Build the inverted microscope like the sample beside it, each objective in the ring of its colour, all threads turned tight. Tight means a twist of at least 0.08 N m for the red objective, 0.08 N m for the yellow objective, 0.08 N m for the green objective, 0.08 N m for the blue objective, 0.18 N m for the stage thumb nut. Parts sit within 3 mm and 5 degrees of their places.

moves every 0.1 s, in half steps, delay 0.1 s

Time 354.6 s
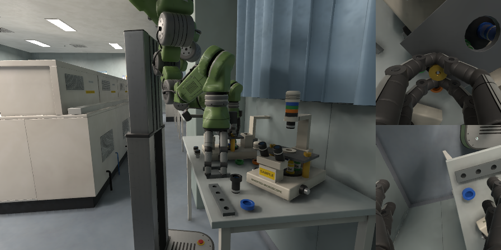C510 R517547377500600500514500599126t518426647i518574647m482574647r482426647e487501446 L562562520500600500566500575000t519501645i518493647m482495646r482505647e491517546

L498500501500620500500r500474485
L498500501500620500500
L498500501499618498500
L498500501499620498500
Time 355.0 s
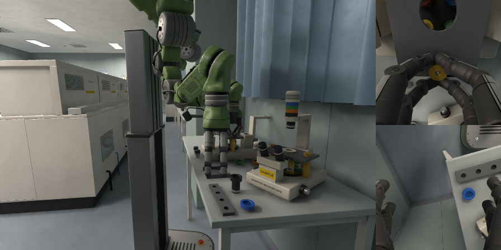C510 R517548377500600500514500599126t518426647i518574647m482574647r482426647e487501446 L562562520499600500600501498000t519502645i518492647m482496646r482505647e491513546

L497500503499620498500
L499500503500620500500
L499500503500620500500
L500500500500620500500
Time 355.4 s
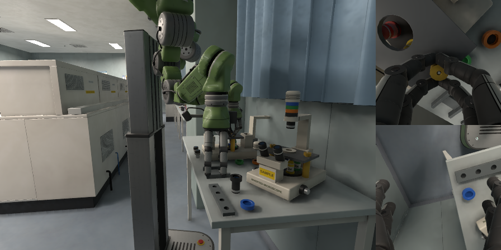C510 R517547377500600500514500599126t518426647i518574647m482574647r482426647e487501446 L561562520500600500563500422000t519502645i518492647m482495646r482505647e490509546

L500500500499618498500e498494501
L498500501499620498500
L498500501500612500500
L498500501500572500500
